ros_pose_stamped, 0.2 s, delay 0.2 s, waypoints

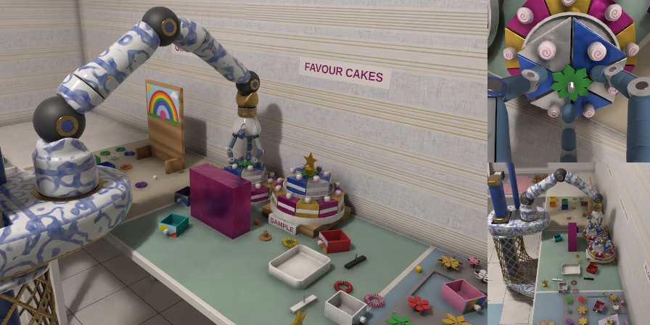R 608 -72 900, 0 0 -100, -6 100 0, 56, tips 0 -36 147, 32 18 147, -31 18 146. Base. Camera -321 -969 1391, 67 65 -36, 70 -71 2
pose: {position: {x: 0.6076, y: -0.0724, z: 0.9001}, orientation: {x: -0.029, y: 1.000, z: -0.002, w: 0.002}}
gripper: {position: 0.0562}
thumb: {thumb_x: 0.0000, thumb_y: -0.0360, thumb_z: 0.1467}
index: {index_x: 0.0316, index_y: 0.0183, index_z: 0.1466}
middle: {middle_x: -0.0310, middle_y: 0.0178, middle_z: 0.1463}
base: {forward: 0.0000, left: 0.0000, turn_left: 0.000}

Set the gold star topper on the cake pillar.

pose: {position: {x: 0.6026, y: -0.0792, z: 0.9229}, orientation: {x: -0.029, y: 1.000, z: -0.002, w: 0.002}}
gripper: {position: 0.0526}
thumb: {thumb_x: 0.0000, thumb_y: -0.0330, thumb_z: 0.1467}
index: {index_x: 0.0286, index_y: 0.0173, index_z: 0.1466}
middle: {middle_x: -0.0290, middle_y: 0.0168, middle_z: 0.1463}
base: {forward: 0.0000, left: 0.0002, turn_left: 0.000}
